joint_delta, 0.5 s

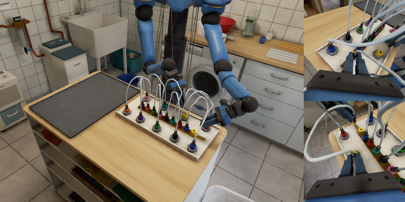R joints -30 21 107 9 -83 169, 572 116 100, 51 49 -70, 69 -72 1, 13. L joints 18 55 40 54 -101 88, 711 232 100, 11 -80 -59, -99 -14 0, 13. Torso joints 626. Base. Camera 1554 90 820, -79 -12 -60, -18 98 5

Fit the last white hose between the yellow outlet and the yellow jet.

R493512434497564496487 L475490473508541486487
